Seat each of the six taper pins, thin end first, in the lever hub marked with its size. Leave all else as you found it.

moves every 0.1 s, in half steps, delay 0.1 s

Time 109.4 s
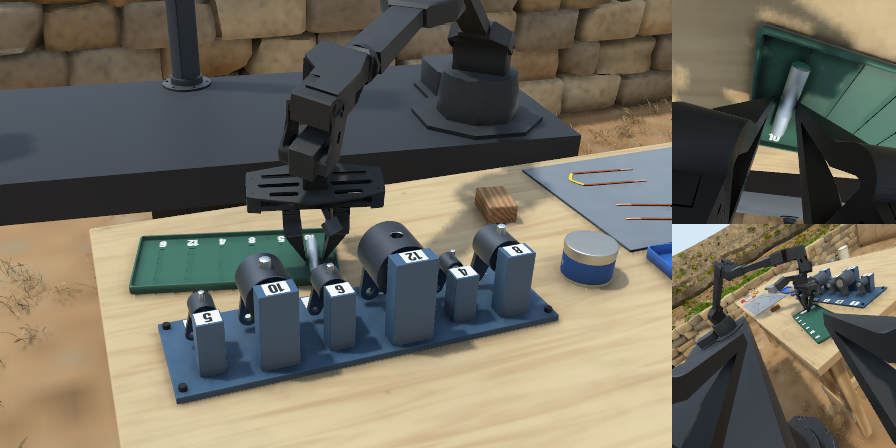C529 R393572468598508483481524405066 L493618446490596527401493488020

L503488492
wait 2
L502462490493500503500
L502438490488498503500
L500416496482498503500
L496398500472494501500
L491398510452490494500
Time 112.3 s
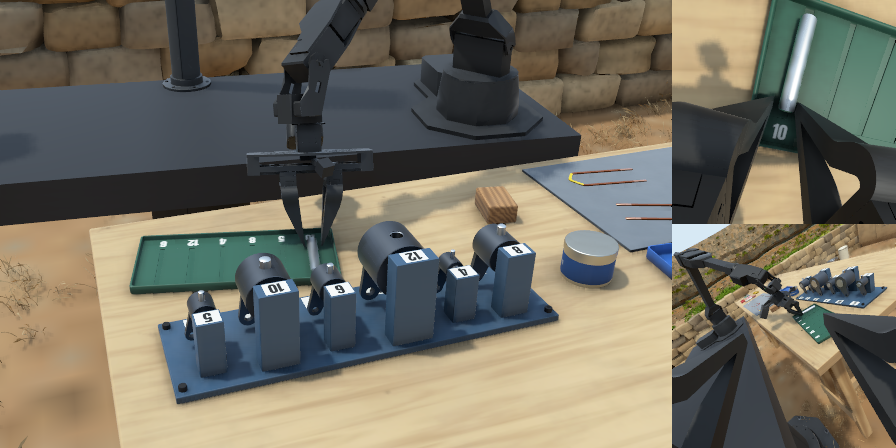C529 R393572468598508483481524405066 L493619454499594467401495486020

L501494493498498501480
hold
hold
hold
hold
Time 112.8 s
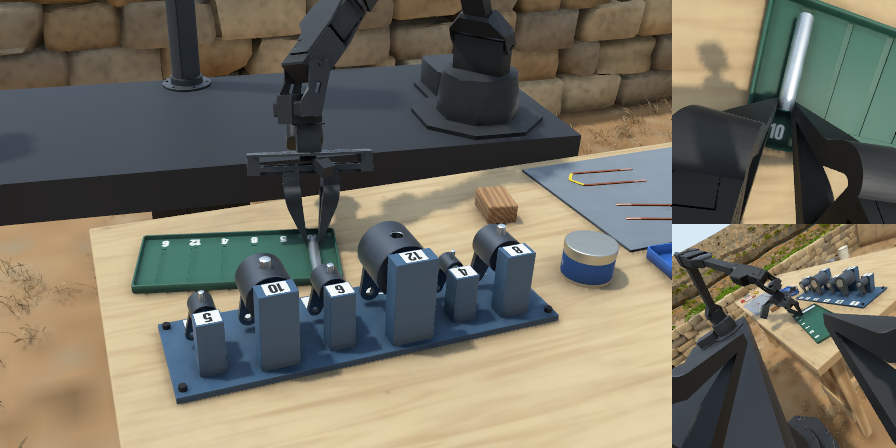C529 R393572468598508483481524405066 L493619454499594467401495486012

hold
L498466490493498505500
L498440486489498509500
L502416480483492511500
L507394471479482517500
L516388461473460524500
L526390454468438531500
L533394449463420540500
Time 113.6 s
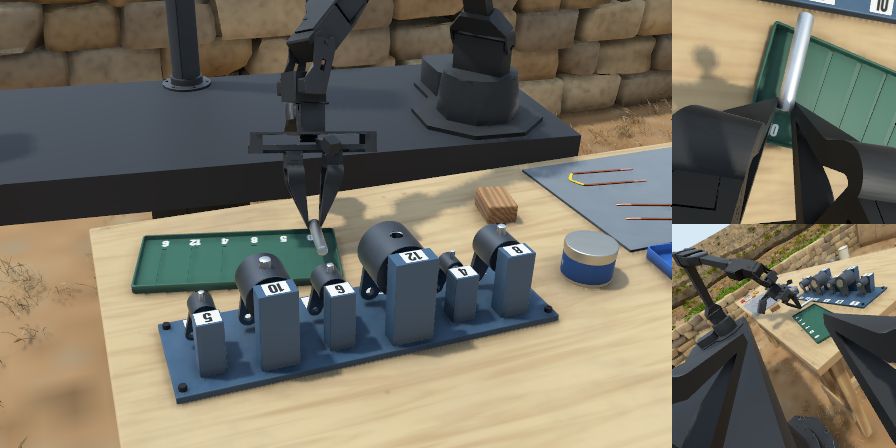C529 R393572468598508483481524405066 L495609451497591460405485473012

L535396448459410548500
L535400448458408555500
L533404449458408561500
L533408449458412565500
L533410449458414570500
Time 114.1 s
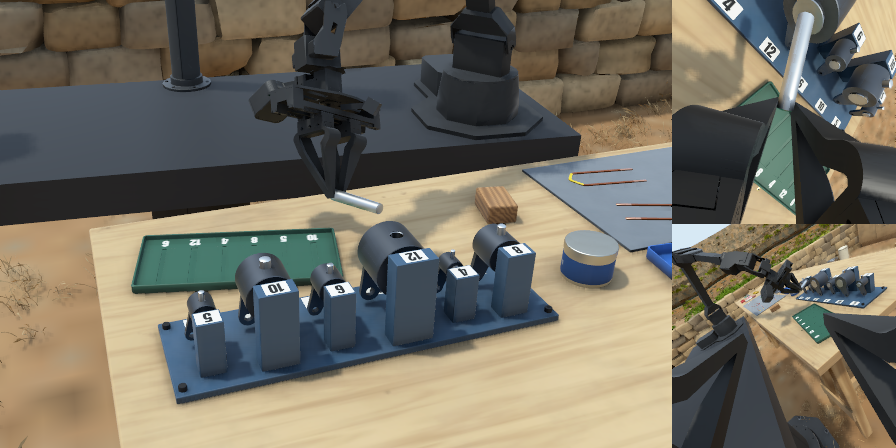C529 R393572468598508483481524405066 L501596442503579439451448430012

L533412449457418573500
L534412451457422577500
L534412451456426581500
L534412453455430584500
L534414453455434589500
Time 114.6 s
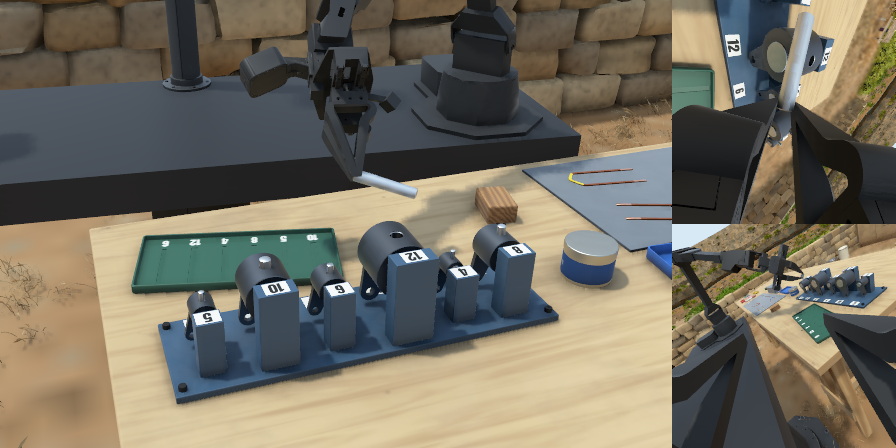C529 R393572468598508483481524405066 L507587433506564424529426440012

L534418453456438590500
L533430449459442593500
L532438447462448594500
L531444446464452594500
L530450448466458588500
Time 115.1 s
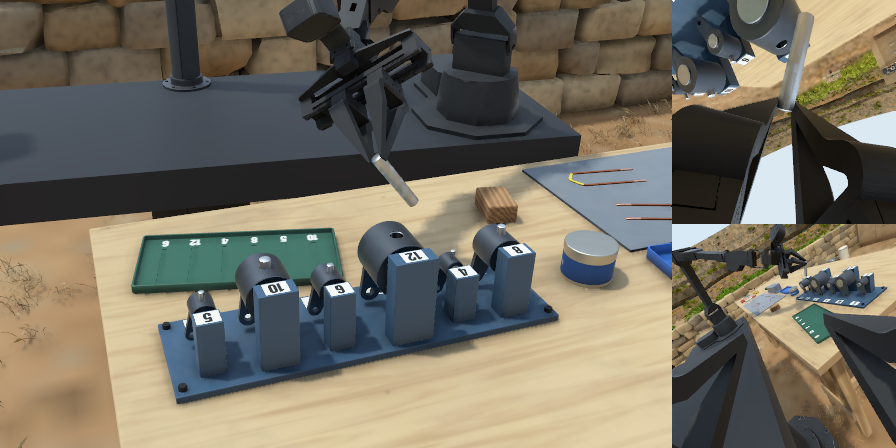C529 R393572468598508483481524405066 L513578424507548412589458484012

L525456452471466575500
L520460459477476558500
L514468466483484537500
L510474472488490523500
L506476478
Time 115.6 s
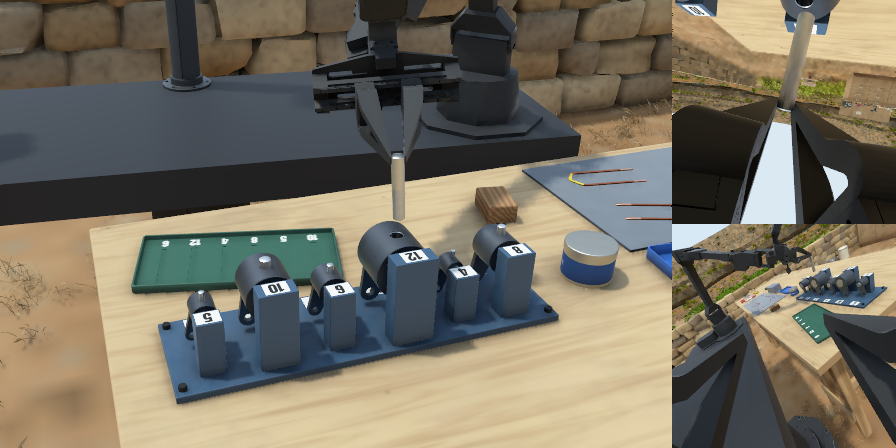C529 R393572468598508483481524405066 L518576418507539408600500508012

hold
hold
hold
hold
L504480494
L505488496
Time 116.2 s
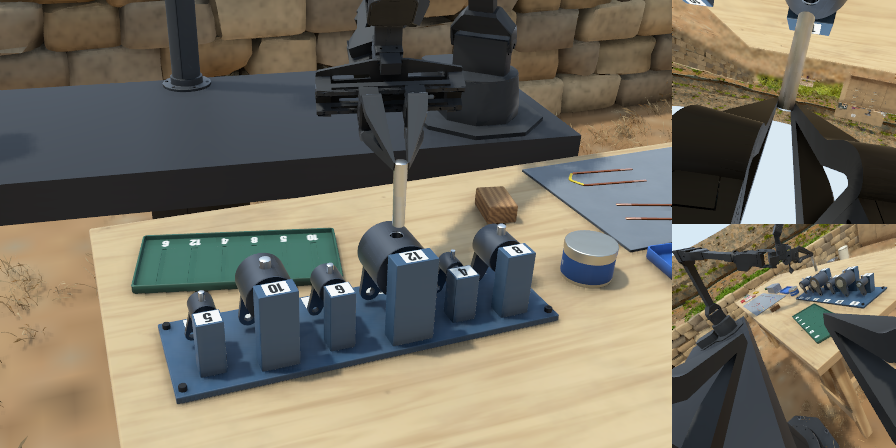C529 R393572468598508483481524405066 L518576416508538408600503509012

L507492497494498502500
L508498499496498502500
hold
hold
hold
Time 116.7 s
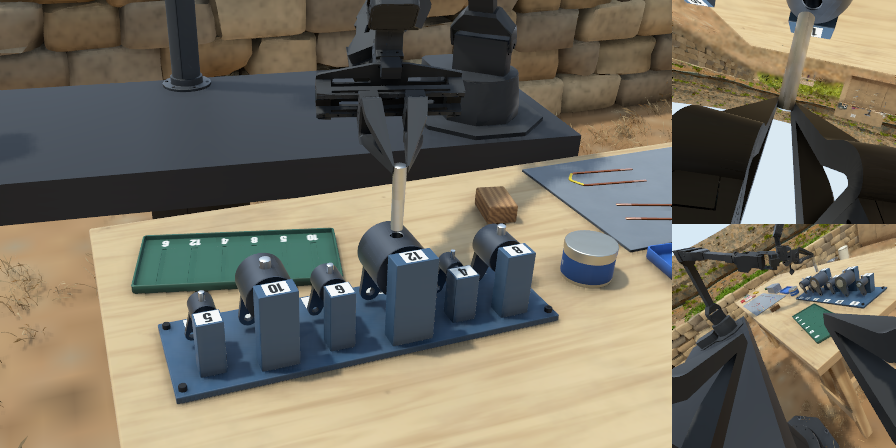C529 R393572468598508483481524405066 L518577416507537408599504510012

hold
L506470498494498502500
L504454498493498505500
L504452498492498506500
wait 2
L500466496494500500500
L500482494496500500500
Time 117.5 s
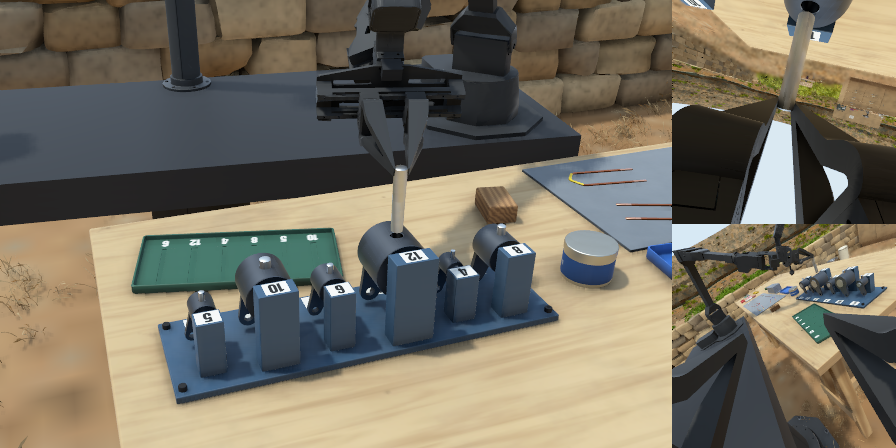C529 R393572468598508483481524405066 L518578417508538408599505510012

L500488494497500499500
L500490494
L500490494496500502500
L500486494495498504500
L500486494496500502500
L500486494497500499500
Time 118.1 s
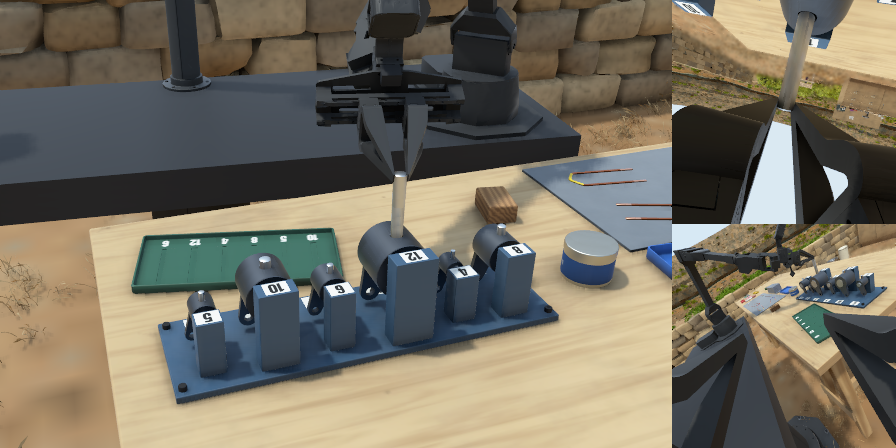C529 R393572468598508483481524405066 L518580417508539408599505510012

L500486494
L500484494496500502500
hold
hold
hold
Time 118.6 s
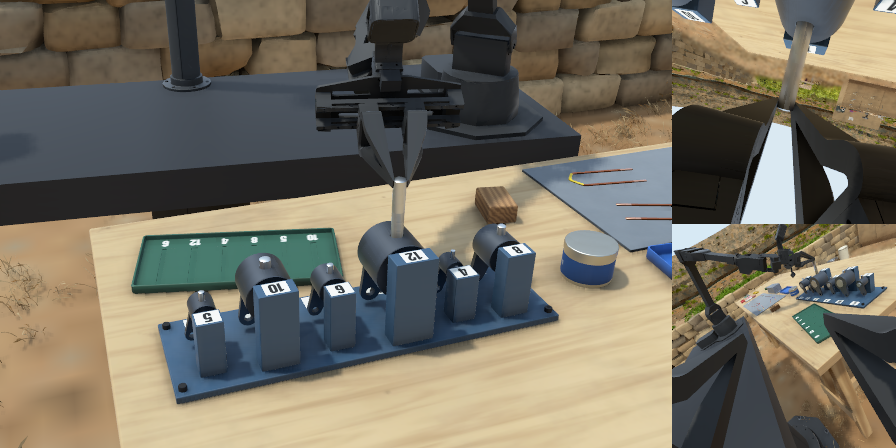C529 R393572468598508483481524405066 L518581417508540409599504510012

L498490496494500500500
L497502499
L498514501
L498522501
L497520499497500497500
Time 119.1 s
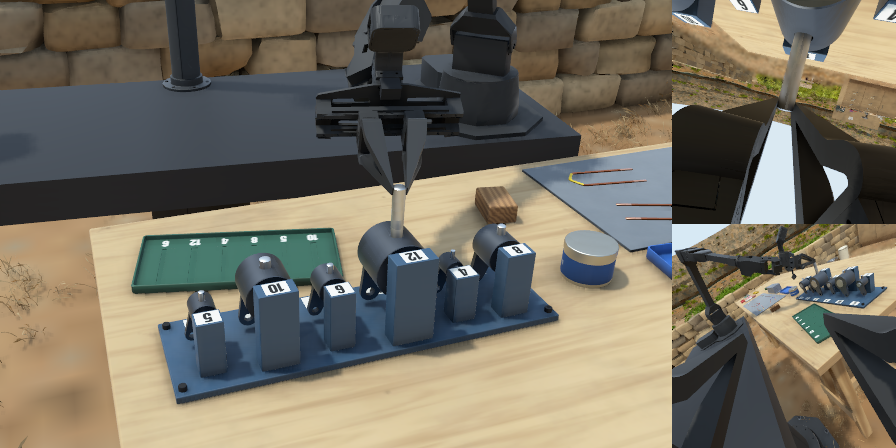C529 R393572468598508483481524405066 L519584417508539408599505511012

L497520499
L497516499
L497516499
L497520499
L497522499
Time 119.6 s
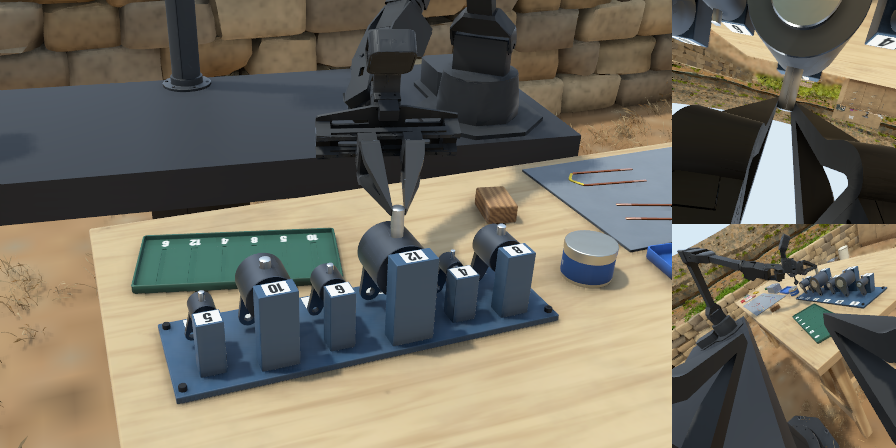C529 R393572468598508483481524405066 L519590417509538408599504511012

L500528500500500500500
L501530502504500500500
L503538507508500499500
L503546512511500500500
L504550514513500499500
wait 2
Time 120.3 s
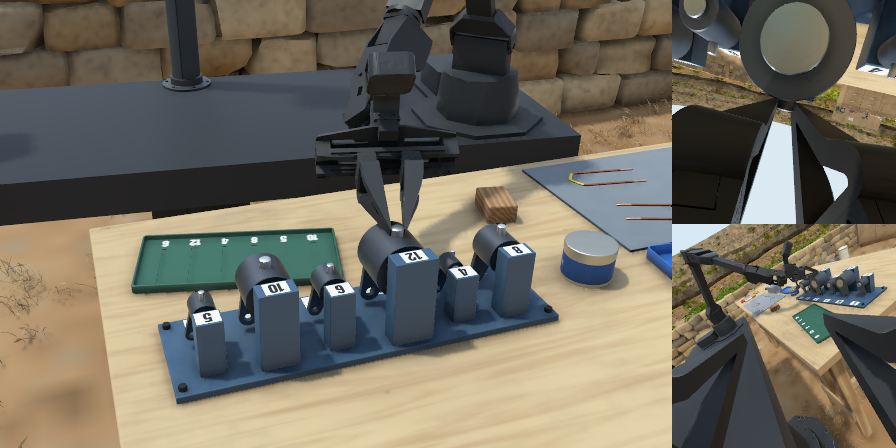C529 R393572468598508483481524405066 L519594417509539409599504512012

L503542512511500500500
L502508504503500501500
L498470494494500502500
L498454490490500502500
L497444488486500504500
L497442488
hold
hold
L497442488488500503510
L497442488488500503509
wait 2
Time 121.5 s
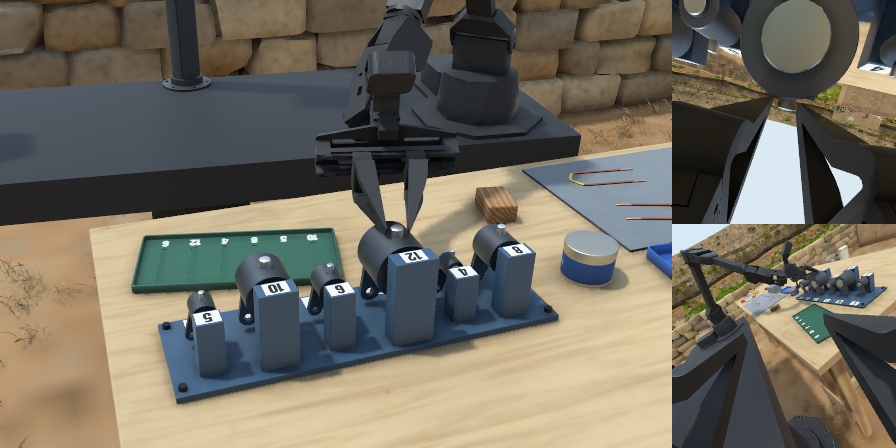C529 R393572468598508483481524405066 L519594417509539408599504511021

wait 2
L496444502
L497440512490502502500
L495426528488504503500
L493416540489506505519
L488390555485508506500
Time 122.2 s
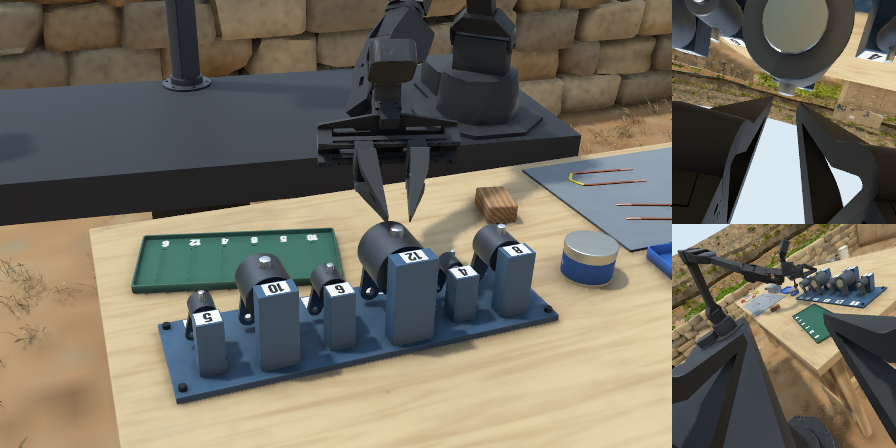C529 R393572468598508483481524405066 L519590420508537408599504510039

L489370566482508510500
L486362569479510511500
L487370566479508511500
L490390554481508510500
L494410542484506509500
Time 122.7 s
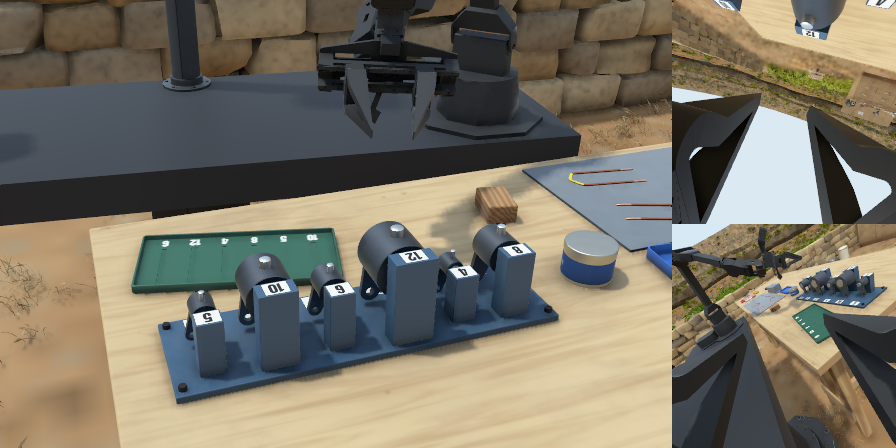C529 R393572468598508483481524405066 L517571432502529404599510505040

L496434528
L498452516
hold
hold
hold
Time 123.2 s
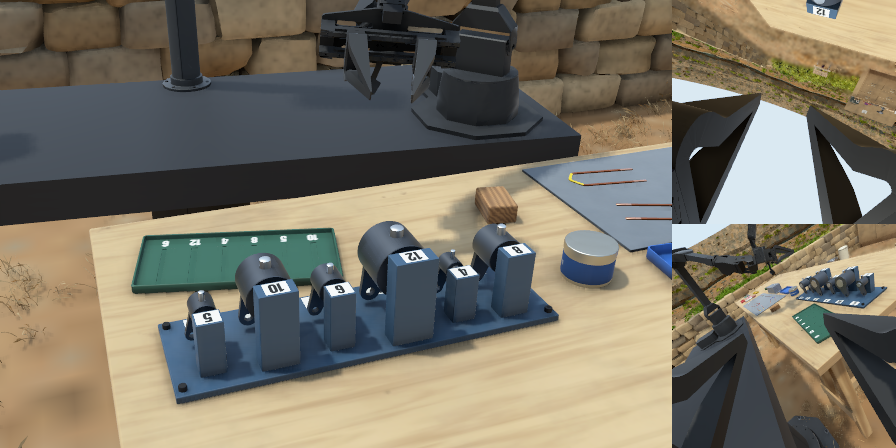C529 R393572468598508483481524405066 L517566434500527404599512503040

hold
hold
hold
hold
hold
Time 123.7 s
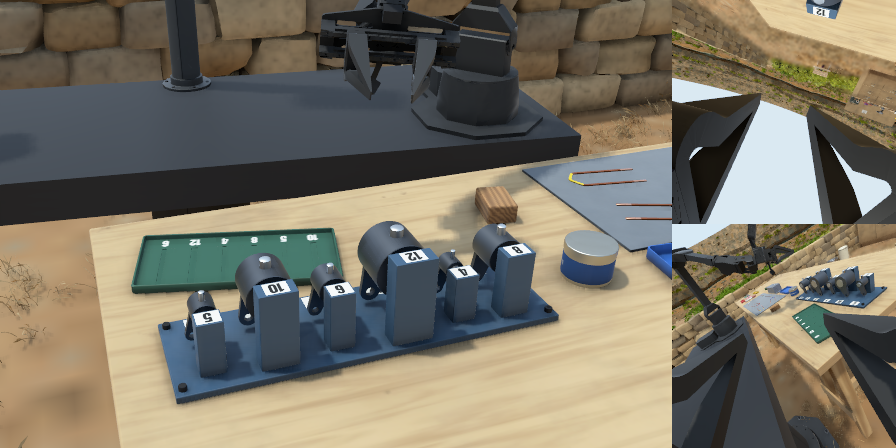C529 R393572468598508483481524405066 L517566435500527404599512503040

hold
hold
hold
hold
hold
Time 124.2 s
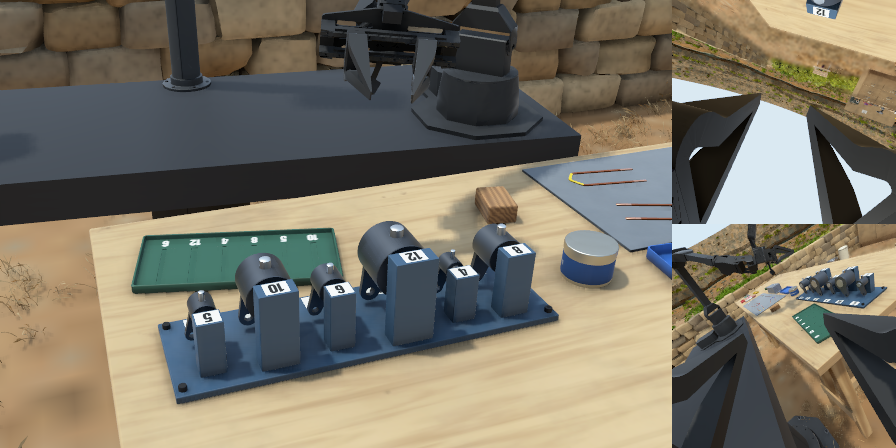C529 R393572468598508483481524405066 L517566435500527404599512503040

done
